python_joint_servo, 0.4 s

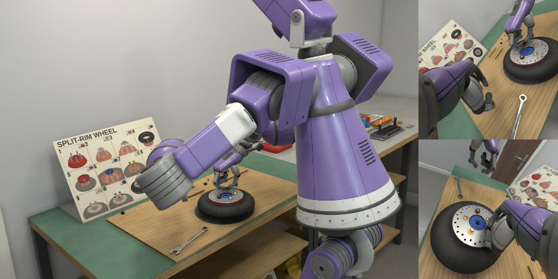R joints 45 38 -60 104 61 -51 -11, 378 -22 67, -9 11 -99, 46 89 5, 2, tips 18 34 106, 19 58 108, 6 44 66, -10 41 58. L joints 25 66 -40 129 39 -52 27, 357 195 122, 0 0 -100, -86 51 0, 9, tips 17 -30 106, 18 -64 108, 6 -43 74, -10 -40 66. Torso joints 516. Base. Camera -591 967 709, 69 -65 -31, -70 -71 -5
right.servo_j([0.794, 0.661, -1.053, 1.818, 1.064, -0.884, -0.188])
right.gripper.move(0.002)
right.move_thumb(0.018, 0.034, 0.106)
right.move_index(0.019, 0.058, 0.108)
right.move_middle(0.006, 0.044, 0.066)
right.move_ring(-0.010, 0.041, 0.058)
left.servo_j([0.429, 1.150, -0.691, 2.252, 0.686, -0.904, 0.467])
left.gripper.move(0.009)
left.move_thumb(0.017, -0.030, 0.106)
left.move_index(0.018, -0.064, 0.108)
left.move_middle(0.006, -0.043, 0.074)
left.move_ring(-0.010, -0.040, 0.066)
torso.move(0.516)
base.move(0.000, 0.000, 0.000)

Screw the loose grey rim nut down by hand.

right.servo_j([0.508, 0.465, -0.855, 2.018, 0.230, -1.297, 0.775])
right.gripper.move(0.000)
right.move_thumb(0.019, 0.042, 0.102)
right.move_index(0.020, 0.049, 0.103)
right.move_middle(0.006, 0.044, 0.063)
right.move_ring(-0.011, 0.043, 0.055)
left.servo_j([0.430, 1.151, -0.690, 2.253, 0.686, -0.904, 0.467])
left.move_middle(0.006, -0.044, 0.074)
